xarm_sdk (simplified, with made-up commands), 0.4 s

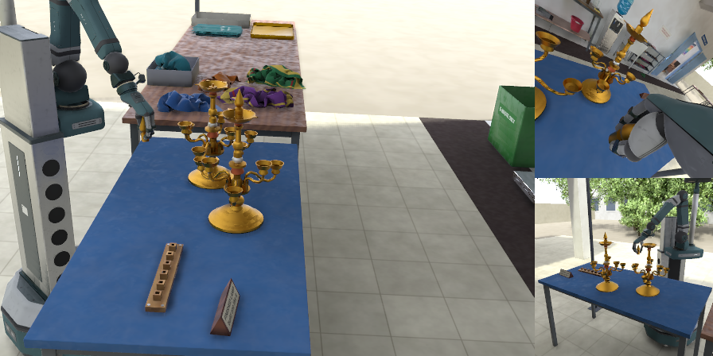R 106 -408 241, 5 0 -100, 0 -100 0, 16, tips 15 29 124, 21 59 125, 4 61 125. Base. Camera -850 -1948 931, 63 65 -42, 73 -68 4
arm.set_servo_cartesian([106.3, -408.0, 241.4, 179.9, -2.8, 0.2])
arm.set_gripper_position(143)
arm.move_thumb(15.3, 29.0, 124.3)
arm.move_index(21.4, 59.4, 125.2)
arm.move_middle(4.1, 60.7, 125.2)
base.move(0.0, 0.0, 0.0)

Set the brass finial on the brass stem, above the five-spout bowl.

arm.set_servo_cartesian([173.9, -407.4, 342.2, 180.5, -4.9, 6.6])
arm.set_gripper_position(11)
arm.move_thumb(17.6, 44.0, 120.2)
arm.move_index(20.5, 50.2, 122.2)
arm.move_middle(4.7, 56.5, 123.4)
